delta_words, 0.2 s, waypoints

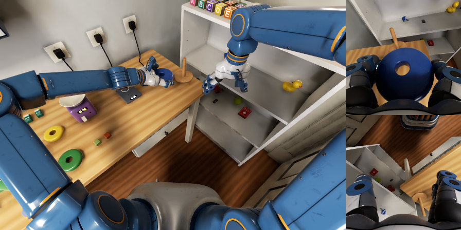R 186 385 387, 0 100 0, -100 0 5, 115, tips 0 -72 116, 15 70 117, -15 70 117. L -60 447 533, 63 46 63, 67 11 -74, 97, tips 0 62 115, 15 -53 118, -16 -63 116. Camera 616, -1 82 57, 100 1 0

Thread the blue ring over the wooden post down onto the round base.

R right 0 tipaway 0 L right 30 up 6 away 40 ccw 6 close 15t500496501i500498500m501507501
